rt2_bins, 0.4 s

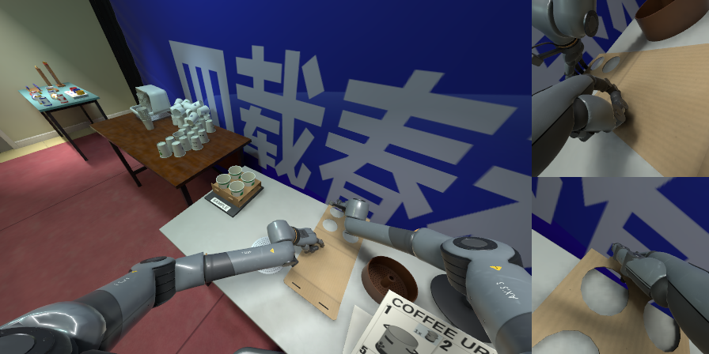R 702 -301 -12, 5 8 -100, 87 -49 0, 0, tips 67 95 79, 27 81 105, 6 85 111, -16 79 106. L 501 -116 11, 6 -11 -99, -49 86 -12, 0, tips 36 -77 94, 29 -110 121, 6 -40 65, -13 -38 60. Base. Camera 135 9 707, 75 9 -66, 12 -99 0

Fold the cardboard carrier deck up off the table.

0 120 133 185 128 128 128 255 128 128 128 128 128 128 128 128 128 128 128 128 128 128 118 127 129 130 255 128 128 128 128 128 128 128 128 128 128 128 128 128 128 128
